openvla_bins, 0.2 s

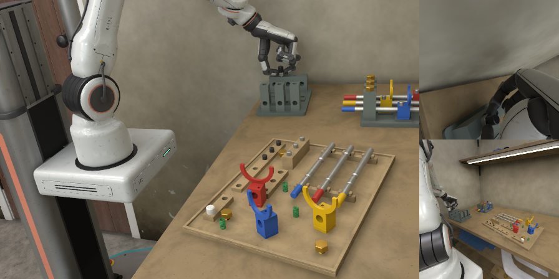R 242 -212 1489, 18 96 23, 96 -21 16, 6, tips 24 47 154, 28 84 158, 9 65 87, -14 62 78, -32 60 71. Base. Camera 541, -13 -90 -42

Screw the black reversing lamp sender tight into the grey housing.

128 128 128 126 126 127 9 129 119 132 127 138 133 128 128 129 128 127 129 128 128 129 128 128 128
